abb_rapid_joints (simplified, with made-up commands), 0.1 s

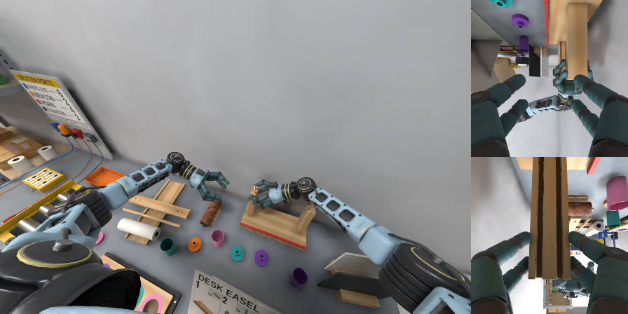R joints 60 10 -83 50 -55 46 7, 543 100 189, 0 83 -56, -100 -1 -1, 42, tips 19 -29 130, 19 29 131, -19 29 131, -19 -29 131. L joints 30 55 -41 75 -51 76 -9, 473 231 238, 1 -91 -42, 100 1 1, 58, tips 18 37 131, 19 -37 131, -19 -37 131, -19 37 131. Torso joints 823. Base. Head 22 41. Camera 133 33 770, 70 27 -66, 37 -93 0
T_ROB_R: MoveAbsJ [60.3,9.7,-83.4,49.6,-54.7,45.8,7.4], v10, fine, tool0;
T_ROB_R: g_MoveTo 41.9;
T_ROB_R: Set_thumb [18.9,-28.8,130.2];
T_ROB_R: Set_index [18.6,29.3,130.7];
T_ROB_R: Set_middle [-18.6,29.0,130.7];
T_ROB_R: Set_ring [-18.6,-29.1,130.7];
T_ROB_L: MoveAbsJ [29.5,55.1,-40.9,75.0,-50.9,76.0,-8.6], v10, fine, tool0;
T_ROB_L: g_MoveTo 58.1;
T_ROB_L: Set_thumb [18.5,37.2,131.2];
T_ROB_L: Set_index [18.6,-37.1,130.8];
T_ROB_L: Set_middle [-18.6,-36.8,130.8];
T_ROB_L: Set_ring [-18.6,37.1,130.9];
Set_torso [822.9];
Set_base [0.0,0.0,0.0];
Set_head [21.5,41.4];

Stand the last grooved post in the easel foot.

T_ROB_R: MoveAbsJ [60.3,9.4,-83.3,49.1,-54.6,46.0,7.3], v20, fine, tool0;
T_ROB_R: g_MoveTo 43.4;
T_ROB_R: Set_thumb [18.9,-30.9,130.2];
T_ROB_R: Set_index [18.6,31.4,130.7];
T_ROB_R: Set_middle [-18.6,31.1,130.7];
T_ROB_R: Set_ring [-18.6,-31.2,130.7];
T_ROB_L: Set_thumb [18.5,36.7,131.1];
T_ROB_L: Set_index [18.6,-37.4,130.8];
T_ROB_L: Set_middle [-18.6,-37.2,130.8];
T_ROB_L: Set_ring [-18.6,37.4,131.0];
Set_base [-0.2,0.3,0.0];
